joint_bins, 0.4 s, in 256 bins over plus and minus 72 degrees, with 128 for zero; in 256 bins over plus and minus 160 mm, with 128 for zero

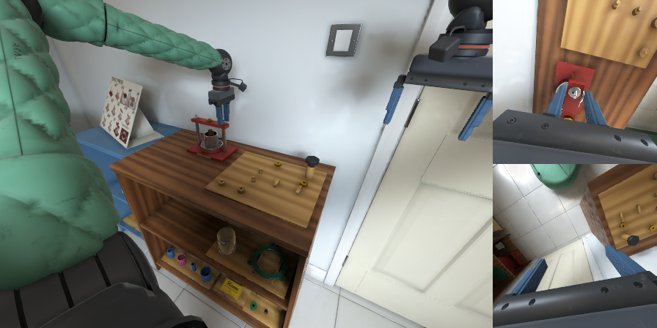R joints 114 24 -86 104 -65 98 -97, 639 62 1109, 0 0 -100, 0 100 0, 110. L joints -9 124 -3 101 121 -72 111, 644 667 968, 0 0 -100, -97 -23 0, 34. Torso joints 479. Camera 127 66 1259, 62 57 -54, 68 -74 0

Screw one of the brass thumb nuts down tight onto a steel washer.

128 128 128 128 128 128 128 255 121 134 138 132 133 130 136 91 128
